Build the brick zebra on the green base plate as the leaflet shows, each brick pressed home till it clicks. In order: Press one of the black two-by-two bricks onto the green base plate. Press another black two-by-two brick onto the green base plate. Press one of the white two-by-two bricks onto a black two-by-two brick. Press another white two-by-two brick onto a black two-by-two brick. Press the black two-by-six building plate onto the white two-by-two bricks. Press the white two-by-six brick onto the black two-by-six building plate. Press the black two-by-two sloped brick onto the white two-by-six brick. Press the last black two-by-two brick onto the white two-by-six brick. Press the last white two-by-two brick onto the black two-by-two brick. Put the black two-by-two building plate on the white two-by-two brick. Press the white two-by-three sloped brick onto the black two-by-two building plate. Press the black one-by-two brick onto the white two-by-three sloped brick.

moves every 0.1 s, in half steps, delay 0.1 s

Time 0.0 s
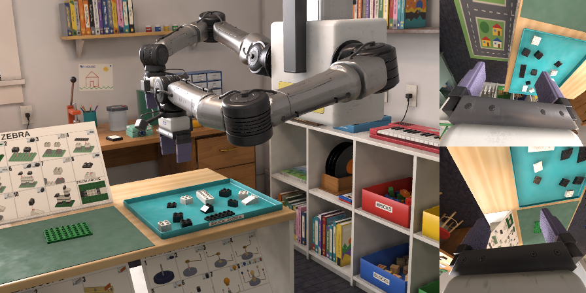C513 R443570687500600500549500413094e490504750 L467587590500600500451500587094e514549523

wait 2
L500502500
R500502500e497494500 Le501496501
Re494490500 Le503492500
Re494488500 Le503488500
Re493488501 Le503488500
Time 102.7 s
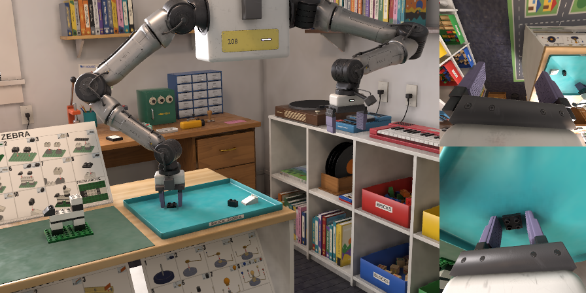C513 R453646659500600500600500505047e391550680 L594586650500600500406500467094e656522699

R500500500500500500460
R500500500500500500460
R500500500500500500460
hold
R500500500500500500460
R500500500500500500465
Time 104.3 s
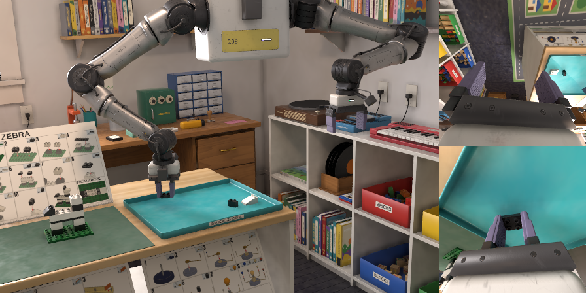C513 R448635655500600500600500495031e386543678 L594586650500600500406500467094e656522699

R424456446500536500500
R423462444500538500500
R421466443500538500500
R420468441500536500500
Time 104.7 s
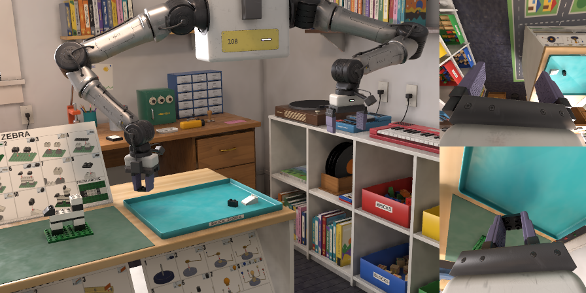C513 R431626643500600500594500467031e379526673 L594586650500600500406500467094e656522699

R420468441500536500500
R421468443500536500500
R421468443500536500500
R420468444500536500500
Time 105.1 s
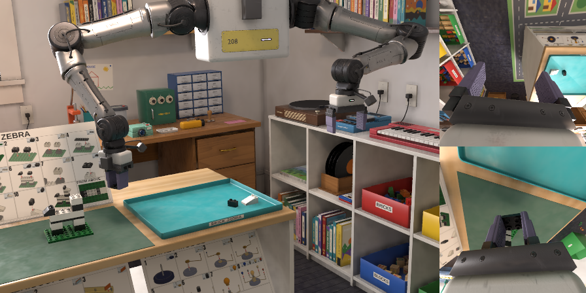C513 R414619630500600500582500443031e377511667 L594586650500600500406500467094e656522699

R418472443500538500500
R418476443500538500500
R428488447500536500500
R438500454499534501500
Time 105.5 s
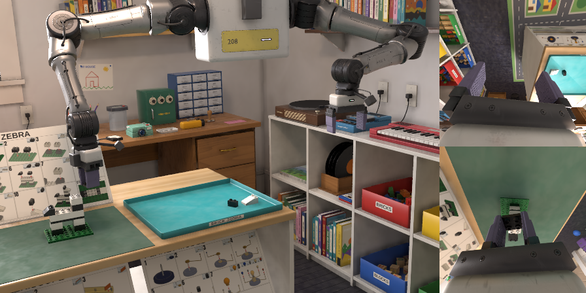C513 R396613618500600500562500422031e377502663 L594586650500600500406500467094e656522699

R459516473499530501500
R482524490500524500500
R497520497500512500500
R500510500
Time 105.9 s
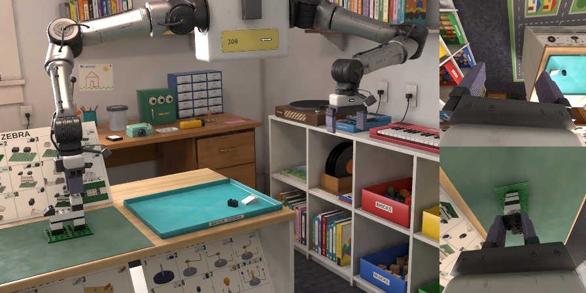C513 R389617613501600500545500411031e377509665 L594586650500600500406500467094e656522699

R500504500
hold
R500500500
R500500500500502500500
hold
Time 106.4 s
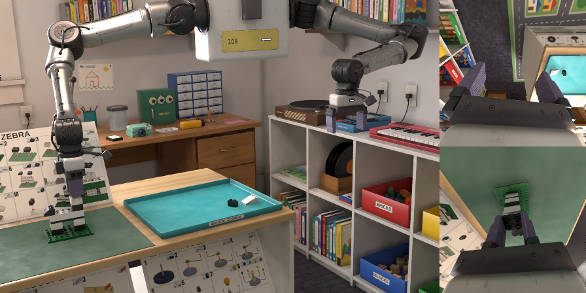C513 R389618613500600500545500411031e377510665 L594586650500600500406500467094e656522699

hold
R500504500500498500500
R500506500
R501508499
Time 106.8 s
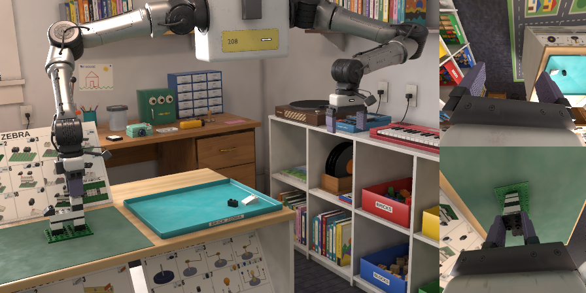C513 R388618613500600500545500411031e377510665 L594586650500600500406500467094e656522699

R500508497
R501512501
R504518504
hold
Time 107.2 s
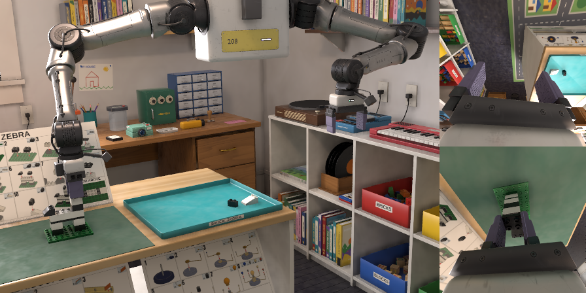C513 R388619612500600500545500411031e378512666 L593586650500600500406500467094e656522699

hold
hold
R503506503
R501502501500500500515
R500500500
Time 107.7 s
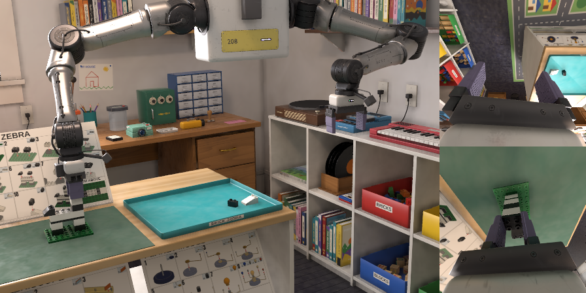C513 R389620612500600500545500411031e378513666 L593586650500600500406500467094e656522699

hold
hold
hold
hold
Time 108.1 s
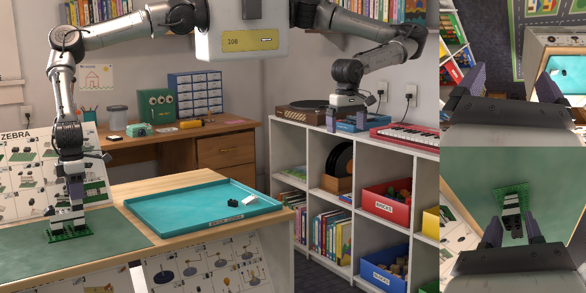C513 R389620612500600500545500411046e378513666 L594586650500600500406500467094e656522699

hold
hold
R499492501
R501484501
R510474504500496500500
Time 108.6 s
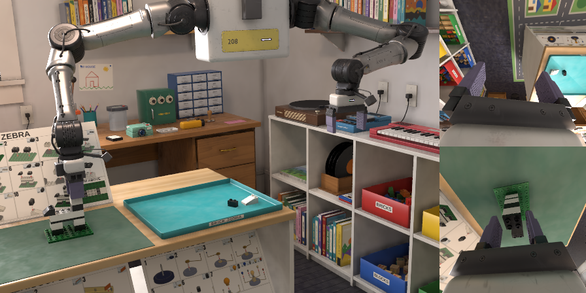C513 R388619613500600500545500411046e378512666 L594586650500600500406500467094e656522699

R523470509500490500500
R538476513500480500500
R551486517500468500500
R556496520500462500500
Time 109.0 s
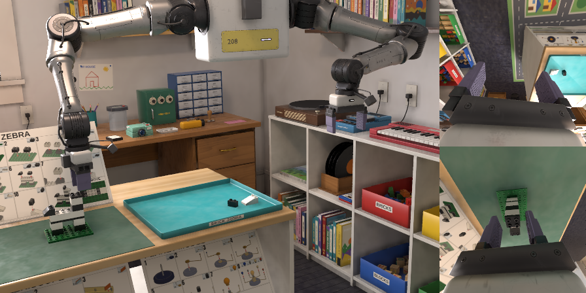C513 R395613615500600500555500416046e377504664 L593586650500600500406500467094e656522699

R556502520501462499500
R556504520501462499500
R555506522500462500500
R555508522500464500500
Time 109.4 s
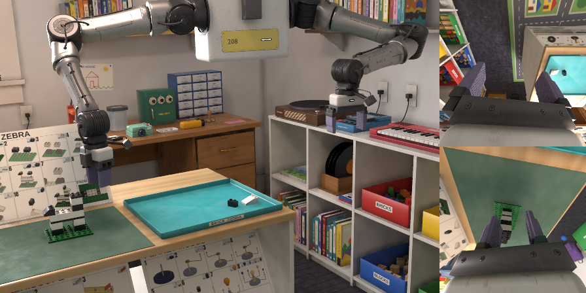C513 R407613619500600500577500436046e377505664 L594586650500600500406500467094e656522699

R558510522500464500500
R556508520500462500500
R556510520500462500500
R555510522500462500500
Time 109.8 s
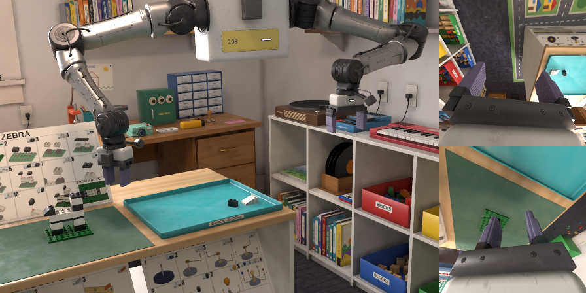C513 R419615624500600500592500460046e378511666 L594586650500600500406500467094e656522699

R555510522501462499500
R556508520501464499500
R556508520500464500500
R556510520500462500500
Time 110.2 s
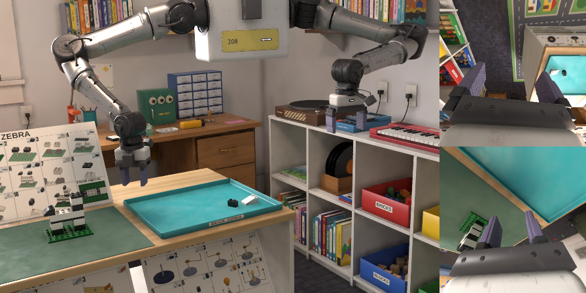C513 R432617628500600500599500488046e379520667 L594586650500600500406500467094e656522699

R555510522500462500500
R555510522500464500500
R556510520500464500500
R556510520500462500500
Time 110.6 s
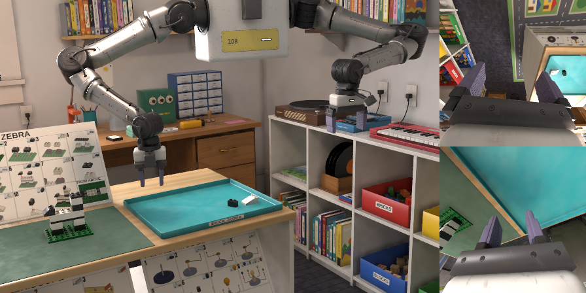C513 R444619633500600500599500516046e383530668 L594586650500600500406500467094e656522699

R556508520500462500500
R555508522500464500500
R555510522500464500500
R556510520500462500500
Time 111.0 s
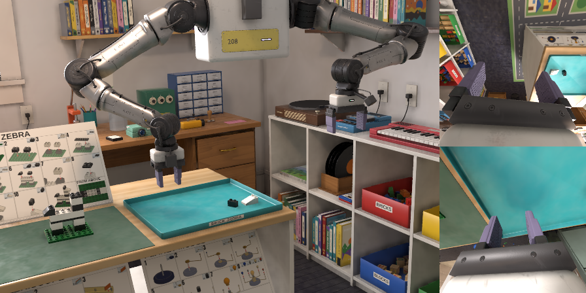C513 R456621638500600500590500543046e388539668 L594586650500600500406500467094e656522699

R556510520501462499500
R556508520501464499500
R555508522500464500500e533534488
R555510522500462500500
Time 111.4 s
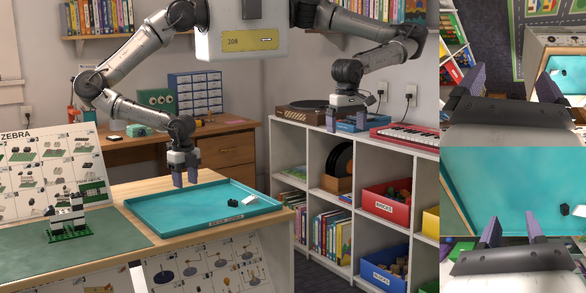C513 R468623642500600500574500567046e394548667 L594586650500600500406500467094e656522699

R555510519500462500500
R556510520500462500500
R555508522500462500500
R555508522500464500500
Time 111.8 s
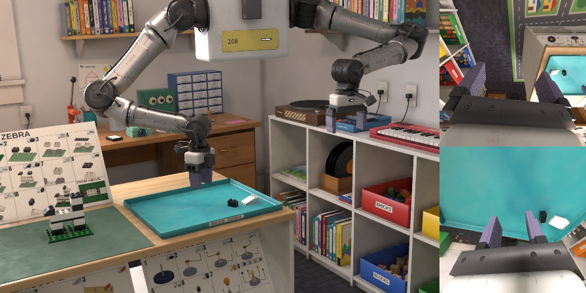C513 R480626647500600500552500586046e403556664 L594586650500600500406500467094e656522699

R556510520500464500500
R556510520500462500500
R556508520500462500500
R555508522500464500500
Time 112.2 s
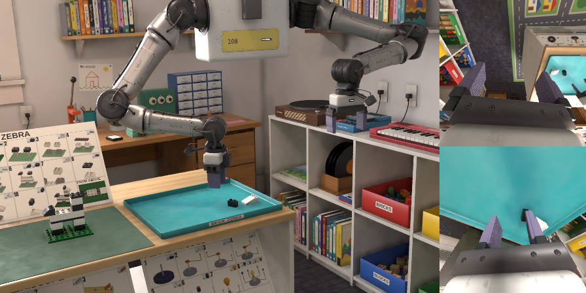C513 R493628651500600500525500597046e412563661 L594586650500600500406500467094e656522699

R555510522501464499500
R554510520501462499500
R555510519500462500500
R555512519500464500500
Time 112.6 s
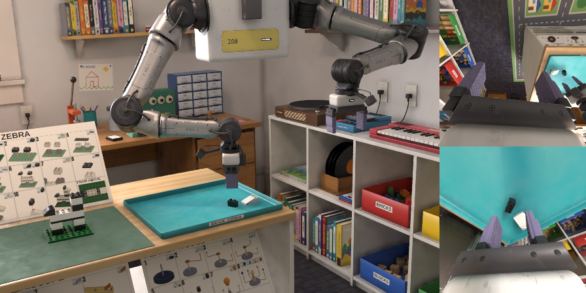C513 R505630656500600500497500600046e423568659 L594586650500600500406500467094e656522699

R555512522500464500500
R549512519500462500500
R541514516500464500500
R525514509499470499500
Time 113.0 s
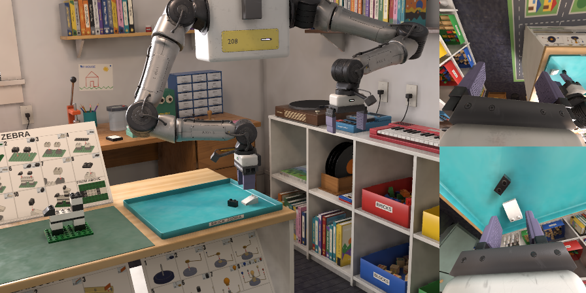C513 R516632660500600500469500595046e434572656 L594586650500600500406500467094e656522699

R513514504500476500500
R501508501500486500500
R500502500
hold
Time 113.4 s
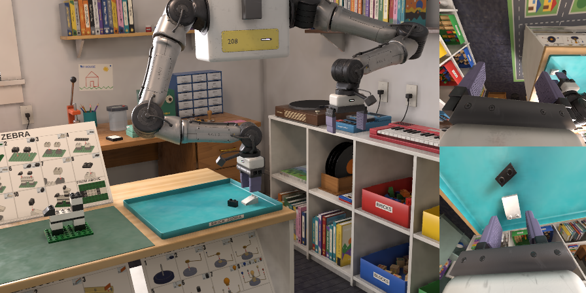C513 R519635661500600500455500589046e439573654 L594586650500600500406500467094e656522699

hold
R501510501500498500500
R501522501500496500500
R501532501500496500500
R500536500500496500500
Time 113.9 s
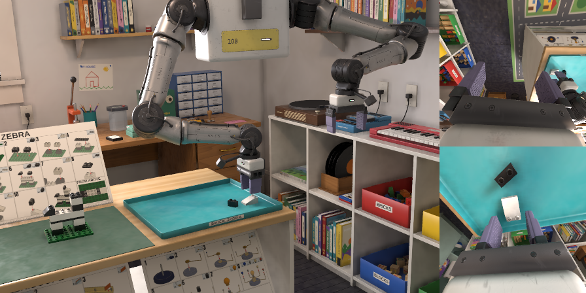C513 R519637661500600500454500589046e439573654 L594586650500600500406500467094e656522699

R500532500
R500526500
R501516499
R500508500
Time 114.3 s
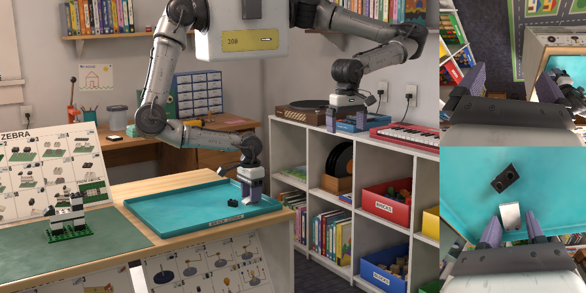C513 R519644661500600500452500588046e441574656 L594586650500600500406500467094e656522699

hold
R500502500
R501500499500500500460
R501500499500500500460
